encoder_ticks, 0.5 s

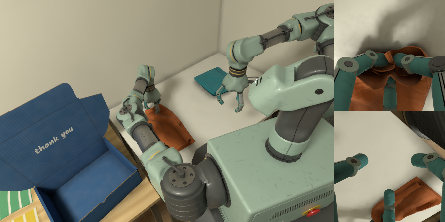R joints 118 33 -105 124 137 -93 -1, 383 -118 180, 0 0 -100, -43 90 0, 68, tips 0 -42 147, 36 21 147, -36 21 147. L joints 78 17 -73 48 -143 115 -54, 639 177 13, -6 -2 -100, 70 -72 -3, 7, tips 0 15 142, 9 -3 143, -9 -3 141. Torso joints 278. Base. Camera -149 265 785, 70 -13 -71, -30 -95 -11
3386,2419,853,3456,3610,988,2033,68,0,-42,147,36,21,147,-36,21,147,2931,2238,1214,2594,422,3353,1431,7,0,15,142,9,-3,143,-9,-3,141,278,0,0,2048

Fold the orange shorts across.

3387,2419,854,3457,3611,988,2034,68,0,-42,147,36,21,147,-36,22,147,2958,2264,1172,2659,460,3352,1477,19,0,-6,129,-20,12,117,20,12,117,277,0,0,2048
